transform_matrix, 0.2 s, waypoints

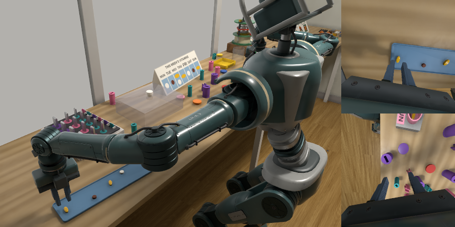R 301 -415 152, 0 0 -100, 94 34 0, 54. L 338 667 55, 1 -1 -100, -20 -98 0, 19. Base. Camera -292 900 685, 58 -65 -50, -74 -67 0
right matrix: -0.341 0.940 -0.003 0.301 0.940 0.341 -0.001 -0.415 0.000 -0.003 -1.000 0.152; gripper: 0.054
left matrix: 0.980 -0.199 0.007 0.338 -0.199 -0.980 -0.006 0.667 0.008 0.005 -1.000 0.055; gripper: 0.019
base: 0.000 0.000 0.000

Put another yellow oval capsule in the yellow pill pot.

left matrix: 0.963 -0.270 0.006 0.341 -0.270 -0.963 -0.007 0.664 0.007 0.005 -1.000 0.041; gripper: 0.018
